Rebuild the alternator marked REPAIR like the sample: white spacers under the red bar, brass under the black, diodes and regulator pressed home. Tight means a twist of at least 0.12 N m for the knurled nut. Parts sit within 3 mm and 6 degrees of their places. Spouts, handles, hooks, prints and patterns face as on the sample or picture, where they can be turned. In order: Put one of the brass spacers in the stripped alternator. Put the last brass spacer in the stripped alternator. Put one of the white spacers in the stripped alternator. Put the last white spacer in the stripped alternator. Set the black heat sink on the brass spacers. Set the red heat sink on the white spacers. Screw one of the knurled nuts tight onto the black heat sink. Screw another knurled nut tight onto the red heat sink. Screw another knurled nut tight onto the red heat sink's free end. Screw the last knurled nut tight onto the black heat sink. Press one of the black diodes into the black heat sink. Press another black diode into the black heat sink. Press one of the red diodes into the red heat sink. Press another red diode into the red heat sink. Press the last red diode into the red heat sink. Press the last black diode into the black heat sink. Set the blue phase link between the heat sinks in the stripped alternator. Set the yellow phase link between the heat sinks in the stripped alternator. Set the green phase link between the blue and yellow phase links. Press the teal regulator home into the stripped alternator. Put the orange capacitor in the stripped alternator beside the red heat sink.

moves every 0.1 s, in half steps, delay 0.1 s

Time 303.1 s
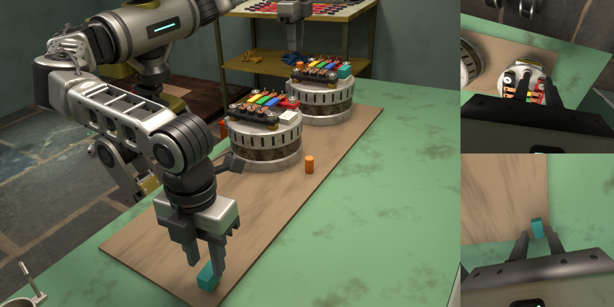C531 R481610352500600500587500451036e427547399 L538578517500600500559500581029e539536588

hold
R500510500499500502500
R500522500
R502528501
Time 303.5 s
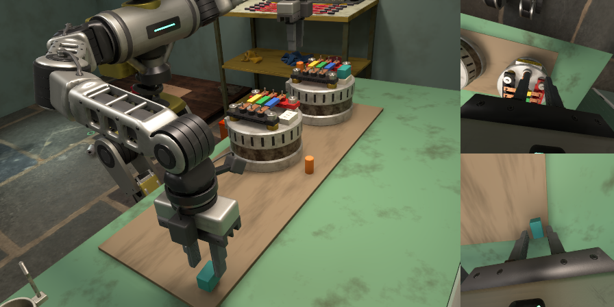C531 R481612352500600500587500451036e427548399 L538578517500600500559500581029e539536588

R502524501
R500512500
hold
R500500500
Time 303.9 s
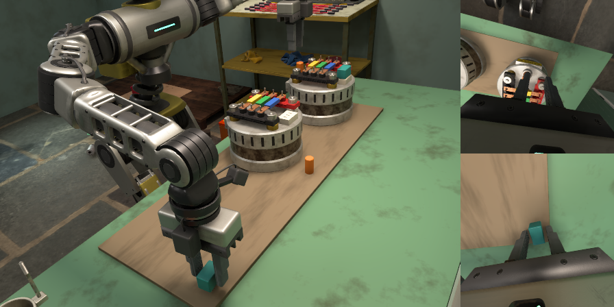C531 R481615352500600500587500451036e427550399 L538578517500600500559500581029e539536588

R500500500500500500479
hold
hold
hold
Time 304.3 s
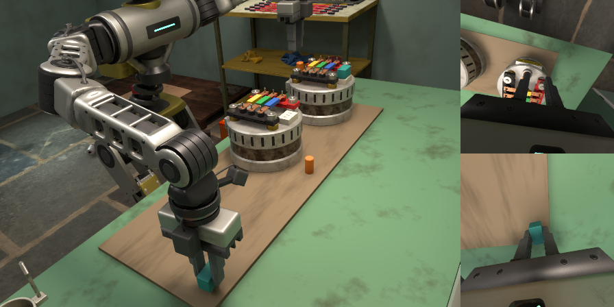C531 R481615352500600500587500451022e427550399 L538578517500600500559500581029e539536588

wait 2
R502484507500500500490
R509466518
R520456542500502500500e486464499
R531456567
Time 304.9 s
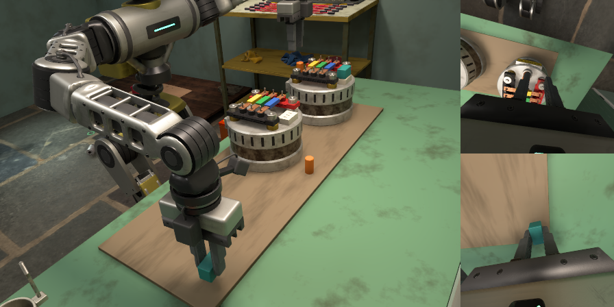C531 R484608359500600499587500450022e425545399 L538578517500600500559500581029e539536588

R538456583500504500500
R543458590
R545458591502504501500
R545458591502504501500
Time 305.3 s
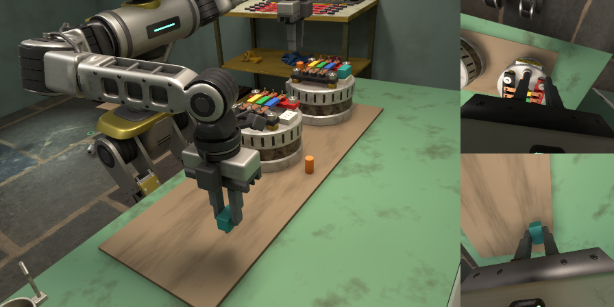C531 R492600376499600499586500448022e424539400 L538578517500600500559500581029e539536588

R543456590501504498500
R542458591501504498500
R542458591e532468518
R545458591500504500500e538466523
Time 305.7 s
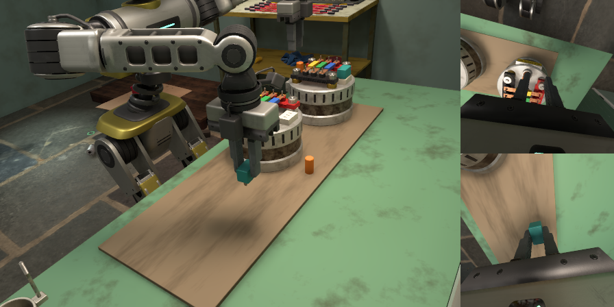C531 R501591395500600500584500446022e430533403 L538578517500600500559500581029e539536588

R545458591e541470526
R542458591502504501500
R543458590
R545462591500504500500
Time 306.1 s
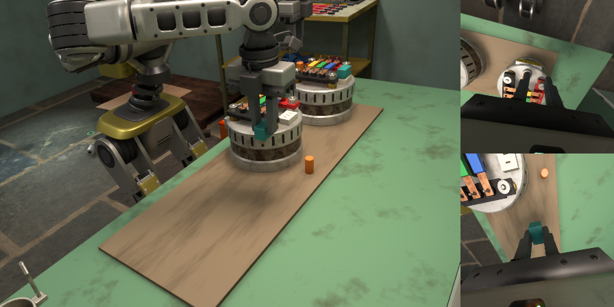C531 R510582415499600500583501444022e439527409 L538578517500600500559500581029e539536588

R545470594
R543482592500504500500
R538502580
R532518565501502498500
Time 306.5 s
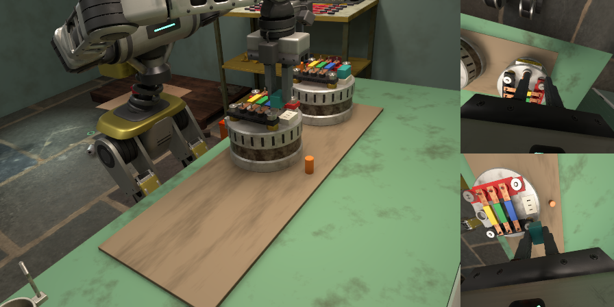C531 R520578435499600499581500441022e450524418 L538578517500600500559500581029e539536588

R520530542501502498500e523504519
R511532522
R504522508
hold
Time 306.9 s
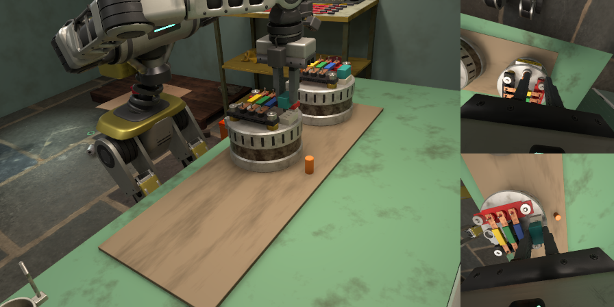C531 R523584441500600500581500441022e454525420 L538578517500600500559500581029e539536588

hold
hold
R501508498
R500516497500502500500
R500520497
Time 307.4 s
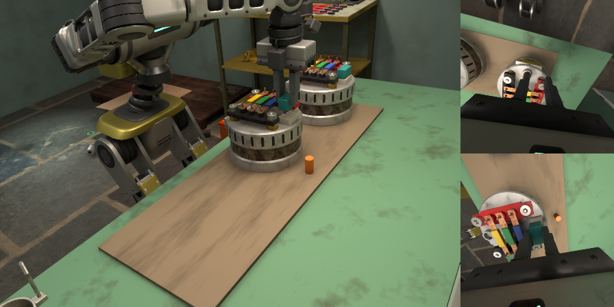C531 R523585441500600500580500441022e454526420 L538578517500600500559500581029e539536588

R500516500
R500518500500500500500
R500520500
R498522499
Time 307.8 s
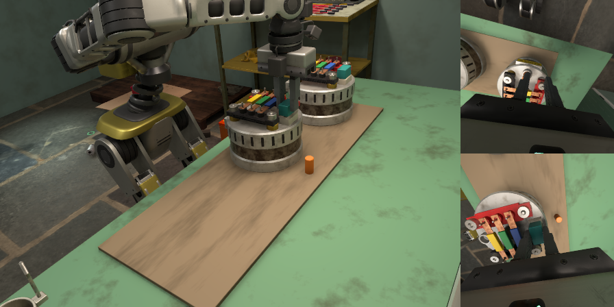C531 R523588441500600500580500440022e454527419 L537578517500600500559500581029e539536588

R498526499500500503500
R498528499
R498534499502500504500
R498542499
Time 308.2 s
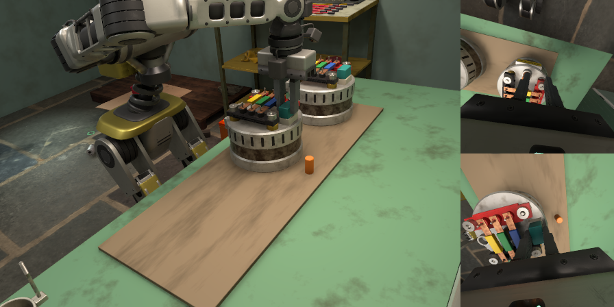C531 R523589441500600500580500440022e454528420 L537578517500600500559500581029e539536588

R498546499
R498548499
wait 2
R498536499
R498522499502500501500
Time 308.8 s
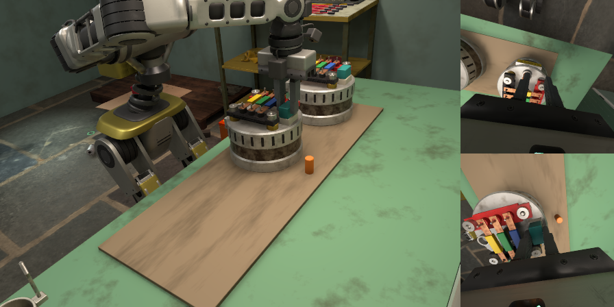C531 R523589441500600500580500440022e455528420 L537578517500600500559500581029e539536588

R498510499
R498500499
R500498500500498500500
hold
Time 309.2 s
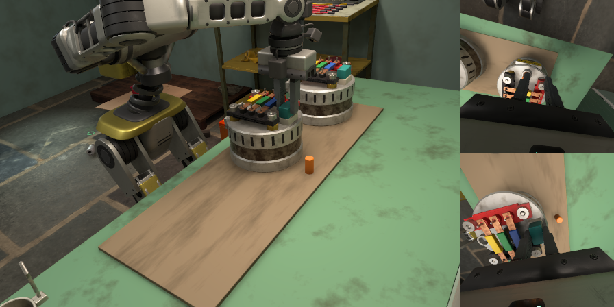C531 R523589441499600500580500440022e454528419 L538578517500600500559500581029e539536588

R500498500501500498500
hold
R500498500500500500500
hold
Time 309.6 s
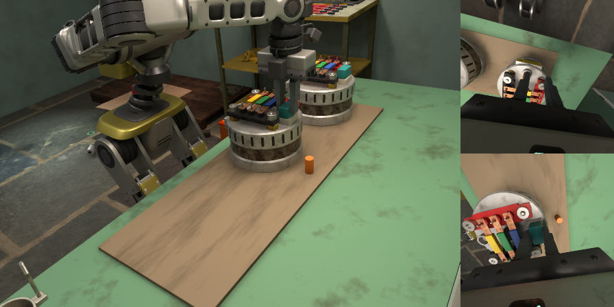C531 R523589441500600500580500440022e454528419 L538578517500600500559500581029e539536588

R500498500500500500510
R500498500500500500506
hold
hold
R500498500
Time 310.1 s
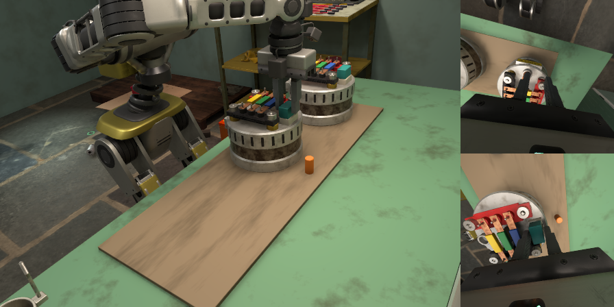C531 R523589441500600500580500440028e454528419 L538578517500600500559500581029e539536588

R500482500
R500462497500498500500
R507456488500486500500
R517460473500472500500
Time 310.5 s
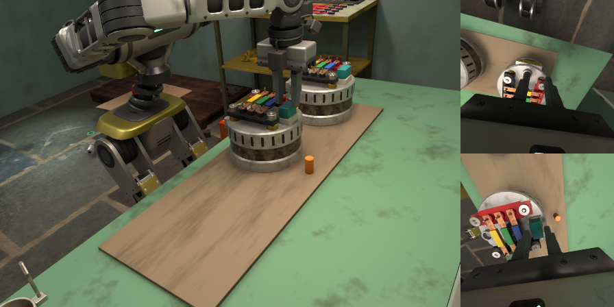C531 R523582439500600500583500444028e454526420 L538578517500600500559500581029e539536588

R528478456500448500500
R534498445500428500503
R531522453500424500500
R524542465500428500500
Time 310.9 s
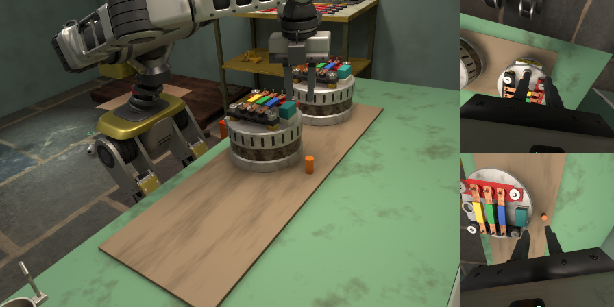C531 R530581430500600501599500486031e458530423 L538578517500600500559500581029e539536588

R516560477498432499500
R510574485498442499500
R504588493500466500500
R501596496500488500500
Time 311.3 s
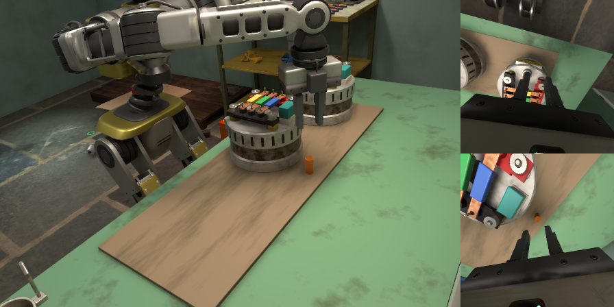C531 R532596426500600500596500526031e460539422 L538578517500600500559500581029e539536588

R500580500e501532496
R500554500
R500526500
R500510500
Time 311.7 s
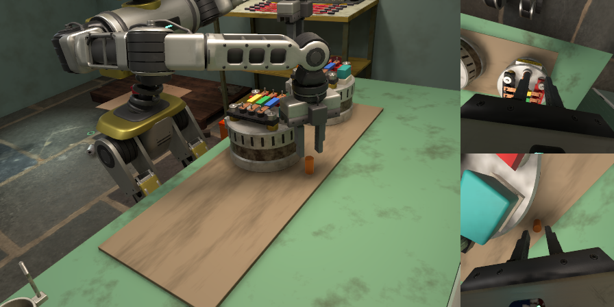C531 R532609426500600500596500527031e461545421 L538578517500600500559500581029e539536588

hold
hold
R500512500
R500526503500498500500
R499532502
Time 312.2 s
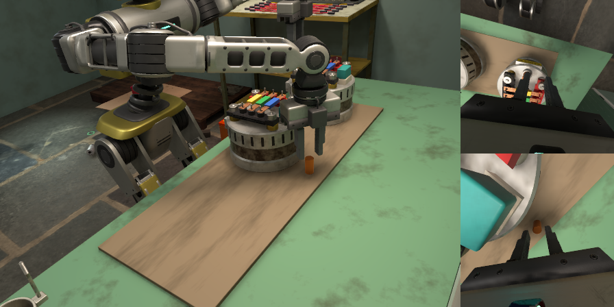C531 R532611426500600500596500527031e461546421 L538578517500600500559500581029e539536588

R500530500
R501518498
hold
hold
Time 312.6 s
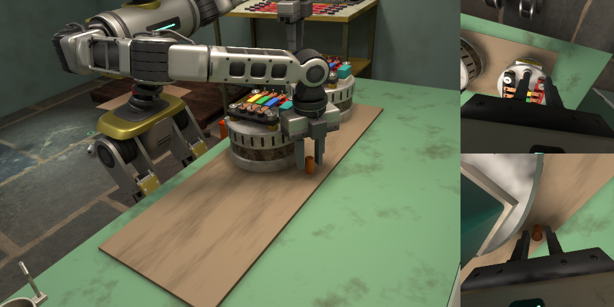C531 R532616426500600500596500528031e461548421 L538578517500600500559500581029e539536588

R499500502500500500469
hold
hold
hold
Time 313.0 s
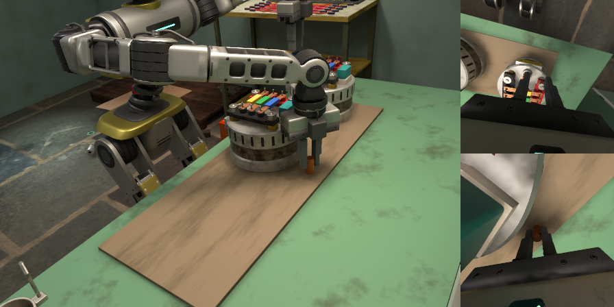C531 R532616426500600500596500528017e461548421 L538578517500600500559500581029e539536588

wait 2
R500482500
R500462500
R497434503
R493414505
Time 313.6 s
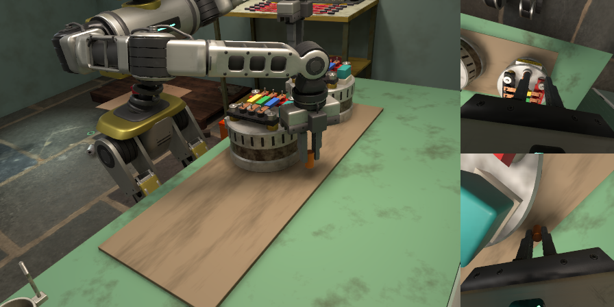C531 R532608426500600500596500528017e461544421 L538578517500600500559500581029e539536588

R490402510
R486400514
R483402517
R478408521
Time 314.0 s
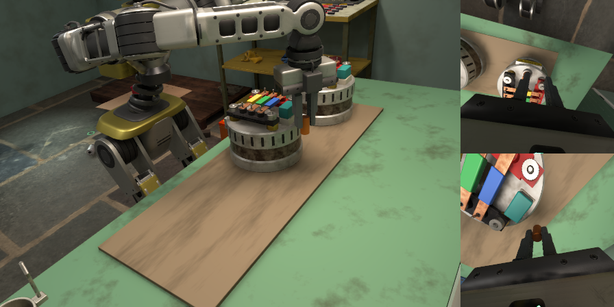C531 R528584430500600500596500528017e457533420 L538578517500600500559500581029e539536588

R474432525
R467458530e475464493
R453480544
R439490559500500500500
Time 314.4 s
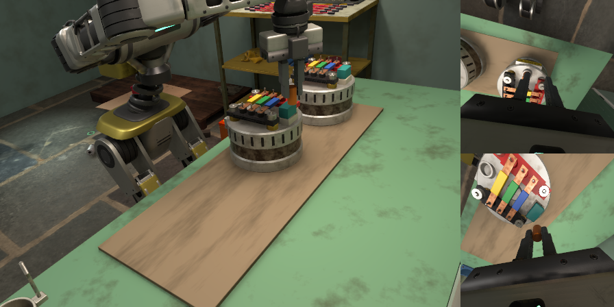C531 R520576438500600500596500528017e452525418 L538578517500600500559500581029e539536588

R431498568
R429500571
R428502573
R430506567
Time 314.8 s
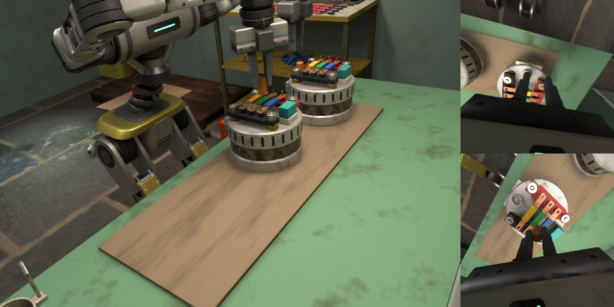C531 R504576453500600499596500528017e444522414 L538578517500600500559500581029e539536588

R446522554
R464536538e495500496
R482542519
R492536506
